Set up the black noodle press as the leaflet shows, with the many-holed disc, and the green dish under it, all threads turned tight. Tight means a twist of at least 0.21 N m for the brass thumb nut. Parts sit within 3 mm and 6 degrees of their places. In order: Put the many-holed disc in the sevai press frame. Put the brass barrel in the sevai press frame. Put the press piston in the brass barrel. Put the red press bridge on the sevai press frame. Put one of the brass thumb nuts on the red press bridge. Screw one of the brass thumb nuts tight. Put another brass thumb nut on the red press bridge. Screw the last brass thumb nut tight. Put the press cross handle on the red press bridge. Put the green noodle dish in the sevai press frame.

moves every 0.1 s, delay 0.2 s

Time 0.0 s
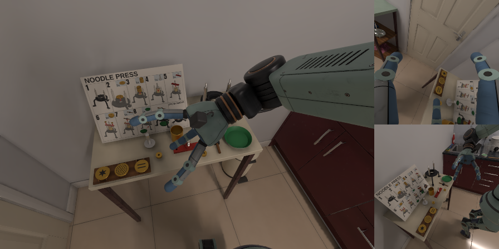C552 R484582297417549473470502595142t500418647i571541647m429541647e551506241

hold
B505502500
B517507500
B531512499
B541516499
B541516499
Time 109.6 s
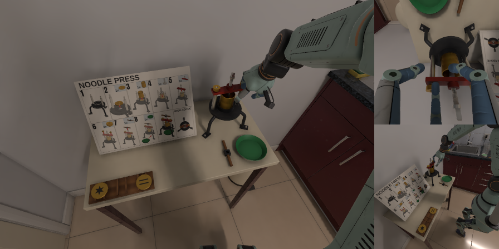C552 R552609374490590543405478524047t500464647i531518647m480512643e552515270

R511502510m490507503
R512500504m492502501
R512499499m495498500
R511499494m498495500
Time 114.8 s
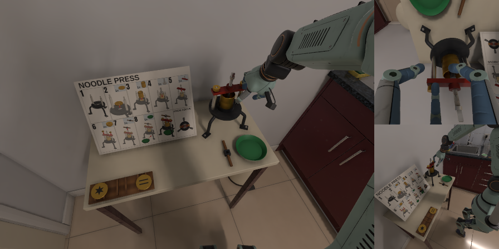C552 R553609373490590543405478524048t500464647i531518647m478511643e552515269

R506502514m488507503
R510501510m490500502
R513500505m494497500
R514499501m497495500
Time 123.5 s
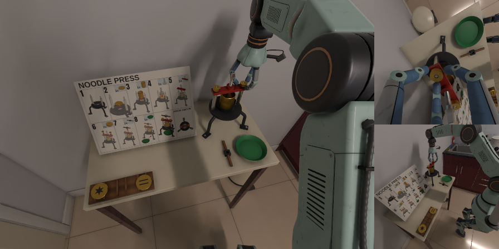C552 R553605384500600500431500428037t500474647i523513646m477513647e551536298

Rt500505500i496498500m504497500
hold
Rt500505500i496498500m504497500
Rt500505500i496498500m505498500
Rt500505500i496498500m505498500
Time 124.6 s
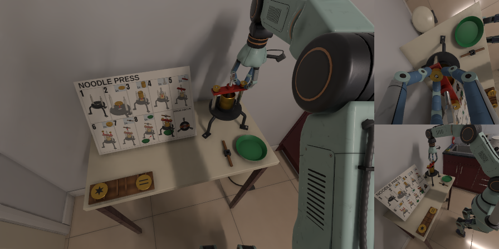C552 R553605384500600500431500428022t500481646i517509646m484509646e551536298

R500499500500510500500
R500499500500515500500
R500499500500516500500m524484483
R500499500500516500500
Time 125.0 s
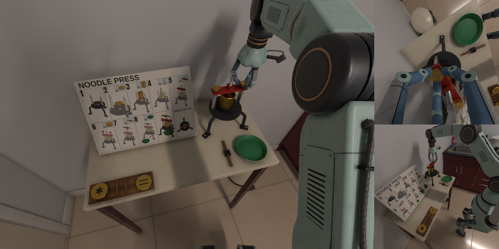C552 R553605384500600500424500435021t500482646i517508646m485510646e551536298

R500499499500516500500i473489483m521482484
R500499499500516500500i472491483m520481484
R500499499500517500500i471492483m519480484
R500499499500513500500
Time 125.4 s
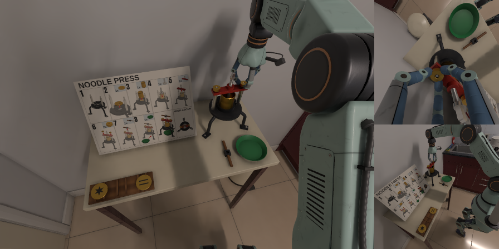C552 R553605384500600500411500455021t500482646i519506646m488512646e551536298

Ri470493483m518478484
hold
Ri472495484m519475483
hold
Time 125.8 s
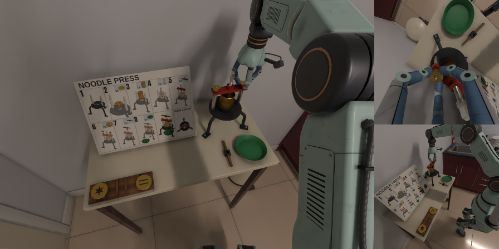C552 R553606384500600500405500468021t500482646i517505645m487513646e551536298

R499499501500504500500i471496485m518474483
R499499501500511500500
R499499501500515500500t501521489i471498484m518473482
R499499501500517500500
R499499501500513500500t501521489i470499484m517471482
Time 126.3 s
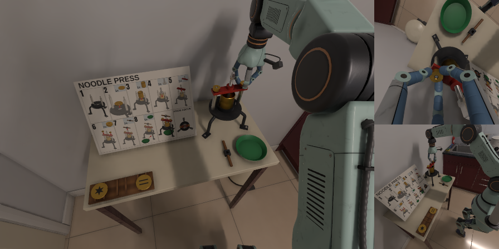C552 R553605384500600500403500478021t500482646i517504645m487513646e551536298

R500499501500506500500
Rt501521489i470501485m516470482
hold
hold
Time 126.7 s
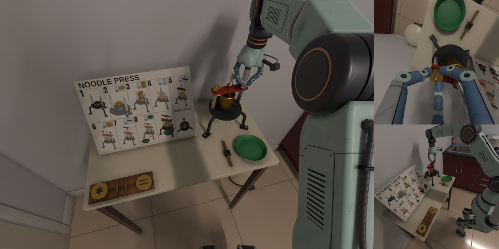C552 R553605384500600500400500491021t500482646i517504645m486513646e551536298

Rt500512495i487496494m512486492
Rt500501499i508489501m500501500
Rt500499499i517490504m497503500
Rt500498499i517491504m495503500
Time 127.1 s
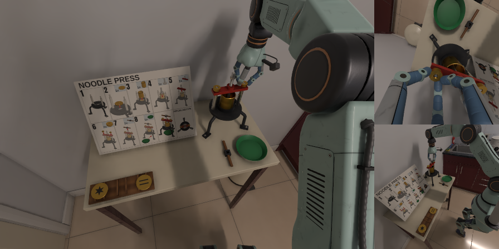C552 R553605384500600500400500492020t500479647i501516641m487512646e551536298

R502501500t500495499i514499502m492504500
Rt500494500i511500501m492501501
Rt500496500i507503501
Rt500499500i503502500m497498500
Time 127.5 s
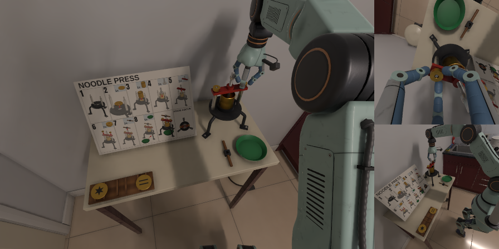C552 R553605384500600500400500492033t500475646i520511646m481516646e551536298

Ri499502500
Rm499499500
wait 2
R500495500
R500489500
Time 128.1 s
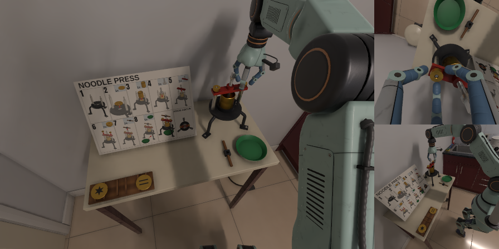C552 R553605384500600500400500492039t500472646i524513646m477514646e551536298

R500479498501500500500
R499471495502500500500t500498500i502502500m498501500
R498468488505497500500
R497471480509493500500m498501500
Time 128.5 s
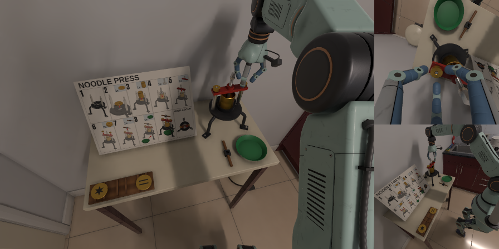C552 R553600384500600501400500492039t500472646i524513646m476514646e551535297

R495481471515489499500
R494495464520486497500
R494507461522484496500
R494517462522483495500
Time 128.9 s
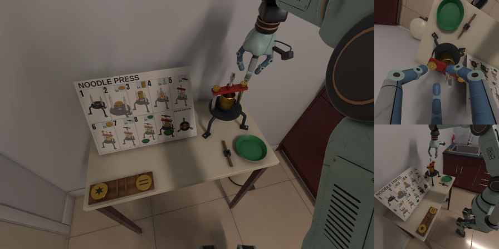C552 R551589376500599515402503483043t500470646i526515646m474515646e551521280

R493527463518482494500
R492534465512481493500
R492539468505481491500
R492541471500481490500
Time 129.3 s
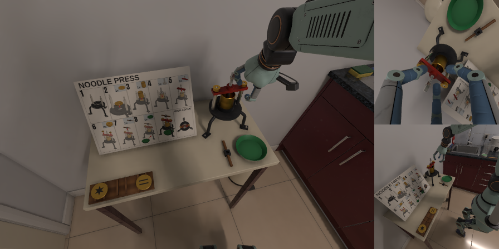C552 R548595361499589546410519461044t500470646i526515646m474515646e550509252

R492542476495480491500
R493542480490481492500
R493540485484482493500
R494539488479483493500
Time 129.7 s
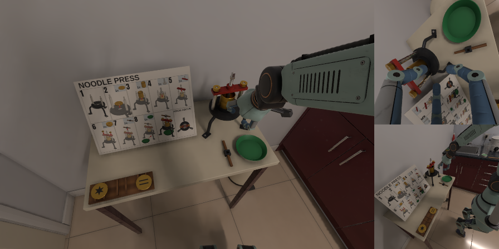C552 R545613348498588547429532437044t500470646i526515646m474515646e550508248

R494540491477484494500
R495540493478485495500
R495537495483488497500
R496531496489492499500
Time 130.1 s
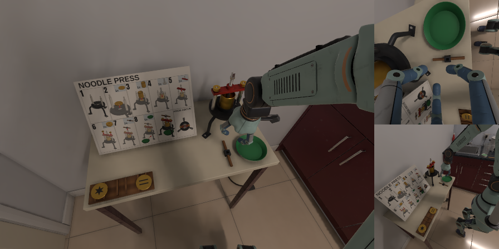C552 R542631342498598520451516414044t500470646i526515646m474515646e549513264

R498521497494496499500
R499512498
R499505500
R500502500
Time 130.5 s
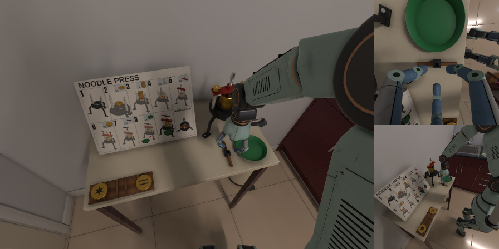C552 R540644339500600500464500407044t500470646i526515646m474515646e547520278

hold
hold
hold
R500504500
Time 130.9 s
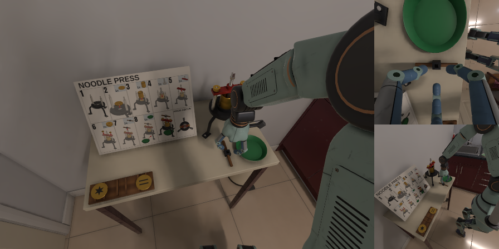C552 R540646339500600500464500407044t500470646i526515646m474515646e547521280

R501509501
R501516501
R501521501
R500521501
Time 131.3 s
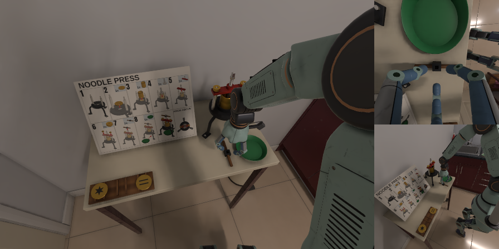C552 R540649339500600501464501407044t500470646i526515646m474515646e547522281

R500518500
R500512499
R500507500
hold
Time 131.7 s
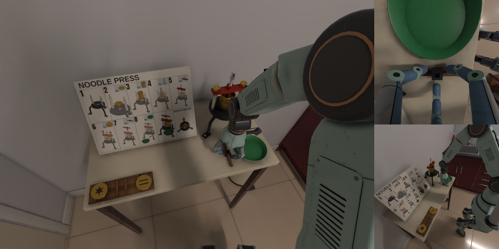C552 R541657339500600500464500407044t500470646i526515646m474515646e546526287

hold
hold
Rt500504500i496498500m504498500
hold
Rt500504500i496498500m504498500
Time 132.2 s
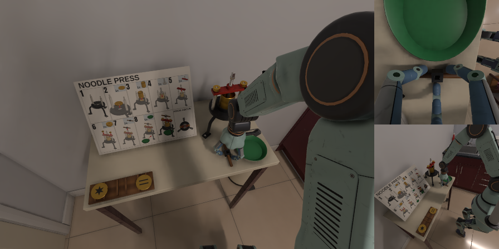C552 R541659340500600501464501407043t500470646i526515646m474515646e546527288

Rt500504500i496498500m504498500
Rt500504500i496498500m504498500
Rt500504500i496497500m504497500
Rt500504500i496497500m504497500
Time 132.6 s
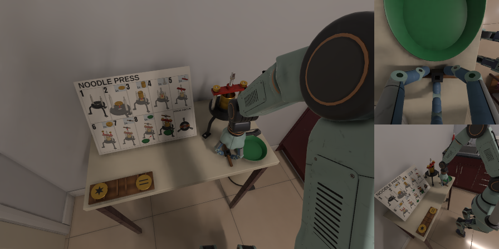C552 R541659340500600501464501407032t500476646i521513646m479512646e546527288

Rt500504500i496497500m504497500
Rt500503499i495497498m505497498
Rt500511495i485491492m515492492
Rt500519490i476486485m524487485
Rt500521489i475485483m525486483
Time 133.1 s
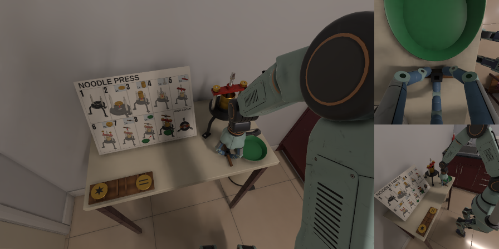C552 R541658340500600501464501407026t500479647i518511647m482510647e546527288

hold
R500497500t500519490m523487485
R500493500500501500500
R500484500500502500500
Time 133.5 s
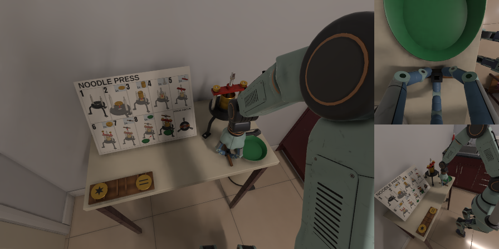C552 R541659340500600501464501407022t500481646i517510646m484509645e546527288

R501473502500504500500
R501462504500509500500
R500454507500515500500
R500451510500521500500
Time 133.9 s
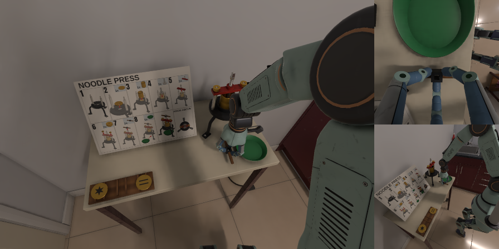C552 R541652340500600501461501408022t500481646i517510646m484509645e547523283

R500451513500526500500
R500451517500529500500
R500451520500530500500
R500451523500530500500
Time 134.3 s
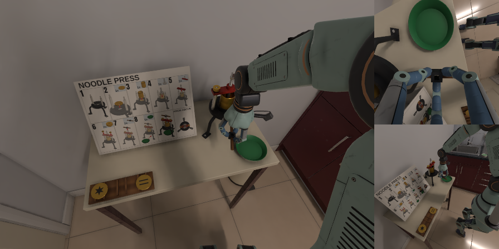C552 R541630344500600501434501424022t500481646i517510646m484509645e548517274

R500452525500530500500
R500454528500530500500
R499456530500530500500
R499458532500530501500
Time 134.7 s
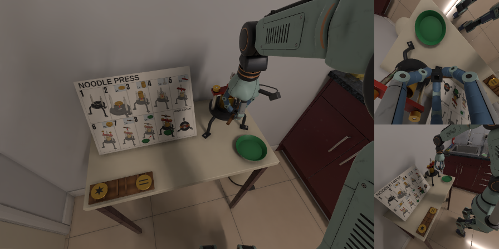C552 R541608353500600501408501462022t500481646i517510646m484509645e548516272

R499460534500529501500
R499464536500526500500
R498472535501520500500
R498482529501513500500
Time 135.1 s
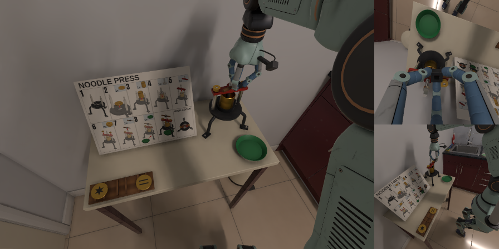C552 R540589367500600501400500506022t500481646i517510646m484509645e547522281

R499492520500506500500
R500499512500502500500
R500502506
hold
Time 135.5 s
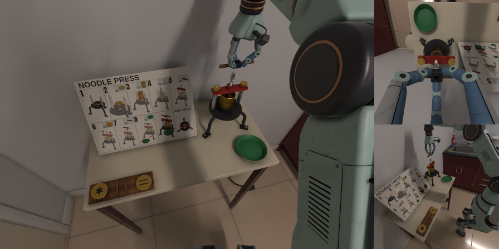C552 R540580379500600501404500528022t500481646i517510646m484509645e546532293

hold
hold
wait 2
R500503500
R500506500500501500500
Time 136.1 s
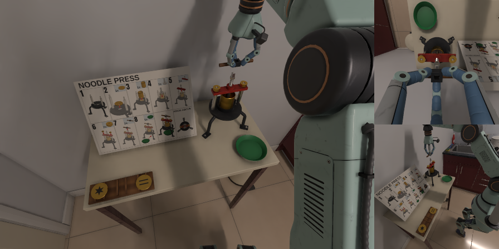C552 R540580381500600501404500528022t500481646i517510646m484509645e546533295

R500509500
R500512500i476484484
R500513499
R499512499
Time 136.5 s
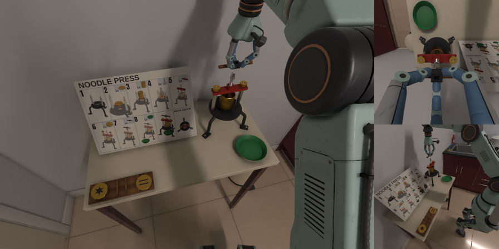C552 R540583381500600501404500529022t500481646i517510646m484509645e546533295

R499510500
R500509500
R500510500
R500510500
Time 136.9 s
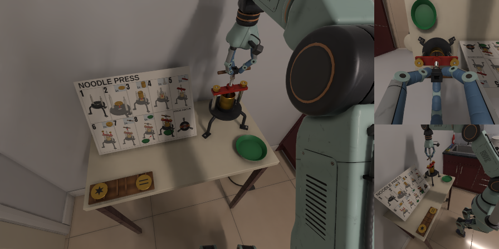C552 R540588381500600501404500529022t500481646i517510646m484509645e546532294

R500509500
R500506500
hold
hold
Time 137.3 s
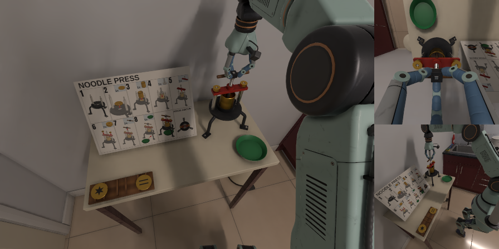C552 R540592381500600501404500529022t500481646i517510646m484509645e546532294

Rt500510495i487491493m512493494
Rt500500501i499500500m501500500
Rt500498500i502501500m498501500
Rt500496500i503502500m497502500
Rt500493500i506503500m494504500
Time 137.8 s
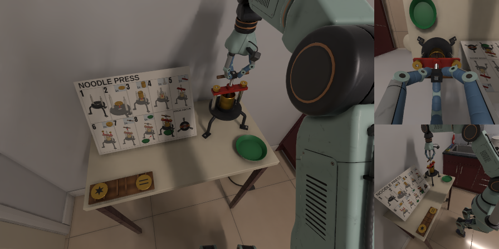C552 R540593381500600501404500529024t500480646i518510646m483510646e546532294

R500501500t500492500i507504500m493504500
Rt500495500i505502500
Rt500499500i502501500
hold
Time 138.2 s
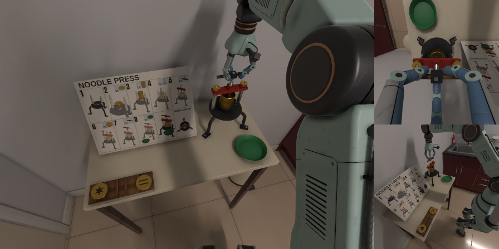C552 R540593381500600501404500529037t500472646i523514646m478513646e546532294

hold
R500495500
R501490499t500504500i496498500m503498500
R503484494501501500500
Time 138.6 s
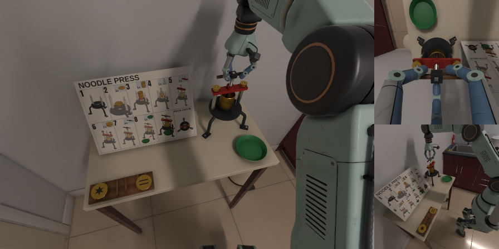C552 R540593381500600501404500529042t500471646i525514646m475515646e546532294

R506481489502501500500t500504500
R511486479506502502500t500504500i496498500m503498500
R515496470511503504500m503498500
R518506463517505506500m503498500
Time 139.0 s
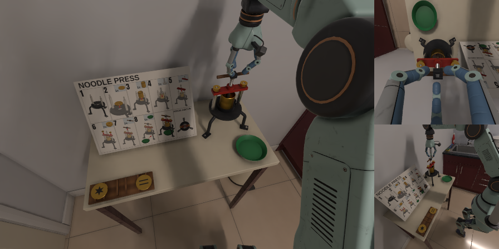C552 R542586377500600504405498530034t500476646i522513646m477513646e547529290

R520516461521506508500t500502499i497498499m503499499
R521523461521506509500t500509496i489494495m511494495
R522527462519507510500t500502499i497498499m503498499
R523529464512507510500t500506498i492495496m509495497
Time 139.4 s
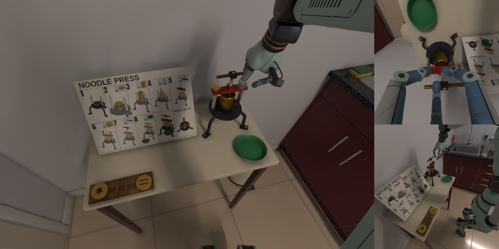C552 R549590363490595531408480534026t500479646i518510646m481511645e551512263

R525531466505507510500t500495503i506503503m495503503
R524533469498506510500m495503503
R524534471494506511500
R524534473492506512500
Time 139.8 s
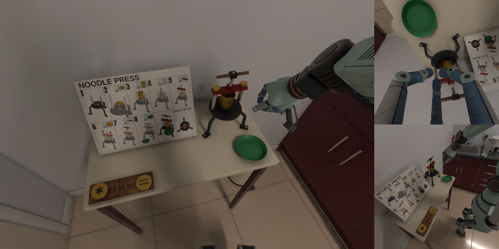C552 R560603348481586547417460539018t500482645i514508644m486508645e551507245

R524535475492507513500
R524536477493507513500
R524538479496506512500
R522540482499506511500
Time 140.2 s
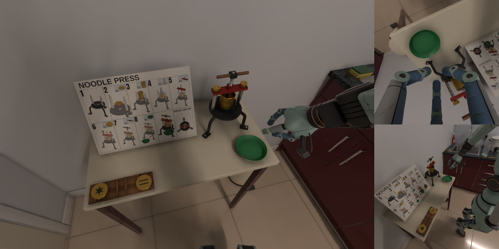C552 R570618336468586540430450551026t500479647i518511646m482511646e555509252

R520541485501506509500
R516537489502505506500
R511529493502503504500
R505519496
